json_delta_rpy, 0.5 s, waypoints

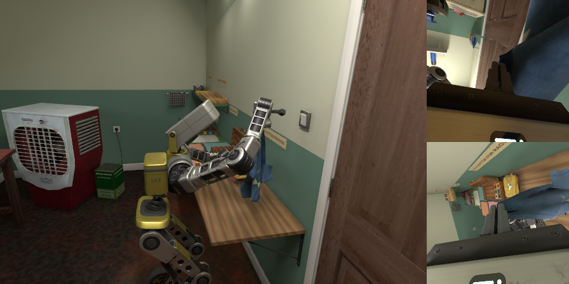R 462 -54 1262, 29 75 -59, 11 -64 -76, 3. L 401 -73 1007, 41 -90 -14, 91 42 -2, 3. Base. Camera -29 -1246 1570, 19 93 -31, 98 -19 3

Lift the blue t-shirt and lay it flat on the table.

{"right": {"position": {"x": 37.6, "y": 40.6, "z": -24.1}, "rotation": {"roll": 2.3, "pitch": 5.5, "yaw": -6.8}, "grip": 0.00}, "left": {"position": {"x": -80.6, "y": 61.1, "z": 60.5}, "rotation": {"roll": -4.3, "pitch": 33.2, "yaw": -3.8}, "grip": 0.05}}
